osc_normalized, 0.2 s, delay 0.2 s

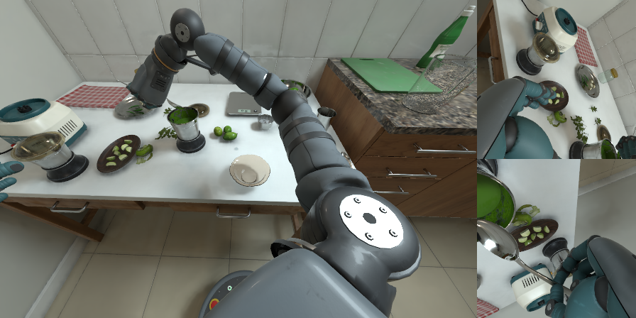R 602 -154 1004, 94 18 -29, -34 62 -71, 0, tips 18 40 105, 19 52 106, 6 45 63, -10 43 56, -22 42 51. L 441 100 1033, 40 -89 -23, -81 -46 36, 96, tips 15 12 123, 21 -106 124, 4 -106 125, -13 -107 122, -28 -104 102. Camera 112 -53 1212, 48 -45 -76, -68 -73 0

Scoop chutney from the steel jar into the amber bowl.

[-0.004, -0.052, -0.020, 0.212, -0.099, 0.010, 1.00, 0.000, 0.000, 0.000, 0.000, 0.000, 0.000, 0.000, 0.000, 0.000, 0.000, 0.000, 0.000, 0.000, 0.000, 0.000, -0.003, -0.007, 0.002, 0.000, 0.000, 0.000, -1.00, 0.000, 0.000, 0.000, 0.000, 0.000, 0.000, 0.000, 0.000, 0.000, 0.000, 0.000, 0.000, 0.000, 0.000, 0.000]
